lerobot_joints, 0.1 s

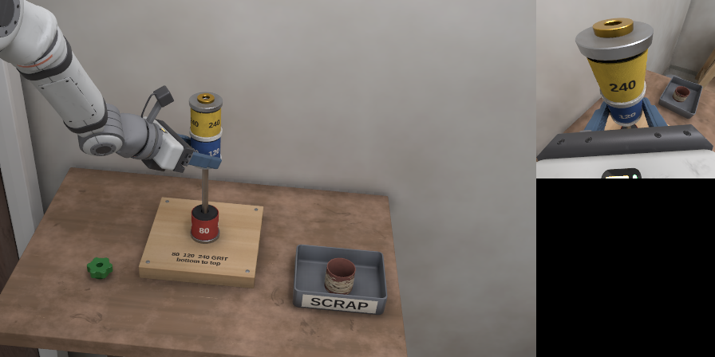R joints 15 24 123 -122 37 -32, 599 -265 1006, 54 -68 -50, -78 -62 0, 57. Torso joints 489. Camera -427 -406 1695, 81 2 -58, 6 -100 6
{"j1.pos": 15.2, "j2.pos": 24.5, "j3.pos": 122.7, "j4.pos": -122.2, "j5.pos": 37.2, "j6.pos": -31.8, "grip.pos": 52, "t1.pos": 488.9}

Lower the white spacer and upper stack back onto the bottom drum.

{"j1.pos": 15.1, "j2.pos": 28.5, "j3.pos": 123.4, "j4.pos": -127.1, "j5.pos": 40.0, "j6.pos": -25.4, "grip.pos": 28, "t1.pos": 489.0}
